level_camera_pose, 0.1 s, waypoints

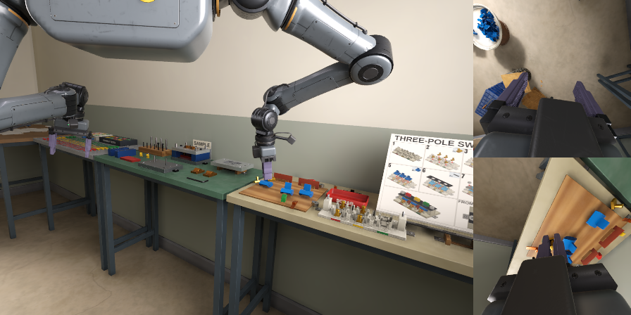R 123 240 855, 14 97 20, -9 -19 98, 10. L -591 193 872, -21 97 10, 90 15 41, 94. Base. Camera 334, 1 21 98, 100 -5 0
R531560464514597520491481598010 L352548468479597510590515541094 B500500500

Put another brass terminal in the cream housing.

R554560456510598515544482588000
